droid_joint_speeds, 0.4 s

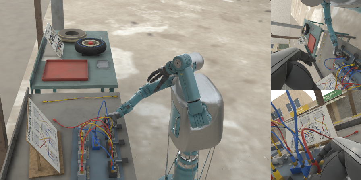R joints 49 37 -62 101 5 -22 117, 580 -29 910, 23 89 -40, 97 -19 14, 1, tips 19 35 106, 18 58 108, 7 45 63. L joints 149 54 -70 83 125 -102 -49, 388 277 1392, 58 5 -81, 0 100 6, 96, tips 15 12 123, 21 -106 124, 4 -106 125. Torso joints 264. Base. Camera 754 1646 2153, -17 -85 -49, -98 16 7

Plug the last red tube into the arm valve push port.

[-0.16, -0.07, 0.13, -0.07, -0.23, 0.13, -0.04, 1.00, 0.000, 0.000, 0.000, 0.000, 0.000, 0.000, 0.000, 0.000, 0.000, 0.00, 0.00, 0.00, 0.00, 0.00, 0.00, 0.00, 0.00, 0.000, 0.000, 0.000, 0.000, 0.000, 0.000, 0.000, 0.000, 0.000, 0.000, 0.000, 0.001, 0.000]
